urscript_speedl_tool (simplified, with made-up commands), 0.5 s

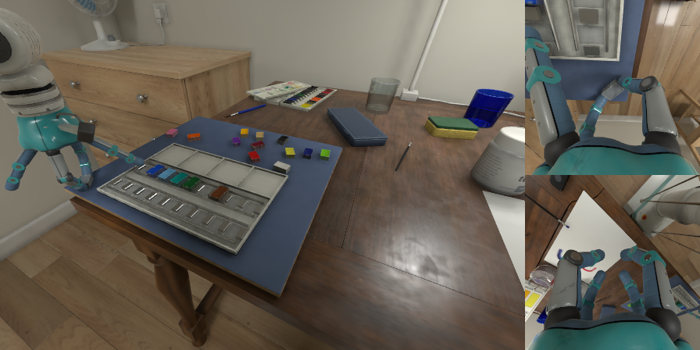R 362 57 9, 0 100 1, -87 -1 49, 34, tips 0 -24 123, 24 0 123, 0 24 123, -24 0 123. L -320 245 320, 1 100 0, 35 0 -94, 27, tips 0 20 123, 96 0 109, 0 -20 123, -96 0 108. Base. Head 29 37. Camera 267, 0 60 80, 100 0 0

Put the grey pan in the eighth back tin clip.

right: speedl(in_tool([0.000, 0.000, 0.000, 0.00, 0.00, 0.00]), a=5)
right: rq_move(187)
right: set_thumb([0.000, 0.000, 0.000])
right: set_index([0.000, 0.000, 0.000])
right: set_middle([0.000, 0.000, 0.000])
right: set_ring([0.000, 0.000, 0.000])
left: speedl(in_tool([0.027, 0.018, -0.046, 0.00, 0.00, 0.09]), a=5)
left: rq_move(236)
left: set_thumb([0.000, -0.015, -0.009])
left: set_index([-0.015, 0.000, 0.010])
left: set_middle([0.000, 0.025, -0.014])
left: set_ring([0.010, 0.000, 0.008])
set_base([0.000, 0.000, 0.000])
set_head([0.00, 0.00])
